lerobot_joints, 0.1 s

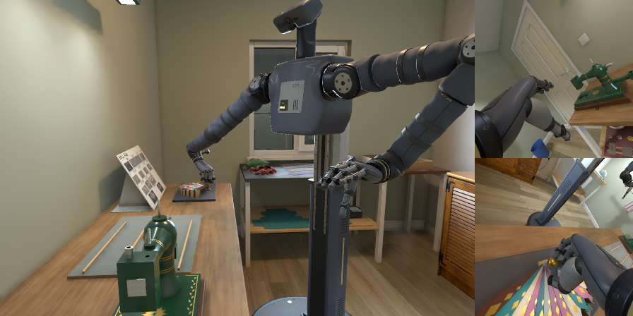R joints 33 41 113 41 -63 -108 157, 127 -653 53, 0 0 -100, -27 96 0, 7, tips 14 31 107, 19 61 108, 7 45 63, -10 43 56, -22 41 51. L joints -14 98 -65 132 -77 -77 145, 338 379 252, 72 0 -70, -70 0 -72, 96, tips 15 12 123, 21 -106 124, 4 -106 125, -13 -107 122, -28 -104 102. Torso joints 810. Base. Camera 900 828 459, -54 -83 -16, -83 55 -1
{"right_j1.pos": 32.9, "right_j2.pos": 41.4, "right_j3.pos": 113.0, "right_j4.pos": 40.5, "right_j5.pos": -62.8, "right_j6.pos": -107.7, "right_j7.pos": 156.8, "right_grip.pos": 7, "right_thumb_x.pos": 13.5, "right_thumb_y.pos": 30.9, "right_thumb_z.pos": 107.0, "right_index_x.pos": 19.0, "right_index_y.pos": 61.0, "right_index_z.pos": 107.9, "right_middle_x.pos": 6.6, "right_middle_y.pos": 45.1, "right_middle_z.pos": 62.5, "right_ring_x.pos": -10.0, "right_ring_y.pos": 43.0, "right_ring_z.pos": 55.9, "right_little_x.pos": -21.7, "right_little_y.pos": 41.5, "right_little_z.pos": 50.9, "left_j1.pos": -13.8, "left_j2.pos": 98.1, "left_j3.pos": -65.3, "left_j4.pos": 132.2, "left_j5.pos": -77.0, "left_j6.pos": -77.4, "left_j7.pos": 144.6, "left_grip.pos": 100, "left_thumb_x.pos": 15.1, "left_thumb_y.pos": 12.0, "left_thumb_z.pos": 123.1, "left_index_x.pos": 21.1, "left_index_y.pos": -105.7, "left_index_z.pos": 124.2, "left_middle_x.pos": 4.0, "left_middle_y.pos": -106.2, "left_middle_z.pos": 125.3, "left_ring_x.pos": -12.5, "left_ring_y.pos": -106.9, "left_ring_z.pos": 121.6, "left_little_x.pos": -28.1, "left_little_y.pos": -104.4, "left_little_z.pos": 102.2, "t1.pos": 810.2, "forward.pos": 0.0, "left.pos": 0.0, "turn_left.pos": 0.0}

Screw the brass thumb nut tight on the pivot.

{"right_j1.pos": 32.8, "right_j2.pos": 41.5, "right_j3.pos": 113.2, "right_j4.pos": 40.4, "right_j5.pos": -62.7, "right_j6.pos": -107.7, "right_j7.pos": 156.9, "right_grip.pos": 0, "right_thumb_x.pos": 15.5, "right_thumb_y.pos": 36.9, "right_thumb_z.pos": 104.0, "right_index_x.pos": 19.0, "right_index_y.pos": 55.0, "right_index_z.pos": 104.9, "right_middle_x.pos": 6.6, "right_middle_y.pos": 44.8, "right_middle_z.pos": 63.2, "right_ring_x.pos": -10.1, "right_ring_y.pos": 43.3, "right_ring_z.pos": 55.6, "right_little_x.pos": -21.3, "right_little_y.pos": 41.5, "right_little_z.pos": 51.0, "left_j1.pos": -13.9, "left_j2.pos": 98.2, "left_j3.pos": -65.4, "left_j4.pos": 132.2, "left_j5.pos": -77.0, "left_j6.pos": -77.5, "left_j7.pos": 144.6, "left_grip.pos": 100, "left_thumb_x.pos": 15.1, "left_thumb_y.pos": 12.0, "left_thumb_z.pos": 123.1, "left_index_x.pos": 21.1, "left_index_y.pos": -105.7, "left_index_z.pos": 124.2, "left_middle_x.pos": 4.0, "left_middle_y.pos": -106.2, "left_middle_z.pos": 125.3, "left_ring_x.pos": -12.5, "left_ring_y.pos": -106.9, "left_ring_z.pos": 121.5, "left_little_x.pos": -28.1, "left_little_y.pos": -104.4, "left_little_z.pos": 102.2, "t1.pos": 810.2, "forward.pos": 0.0, "left.pos": 0.0, "turn_left.pos": 0.0}
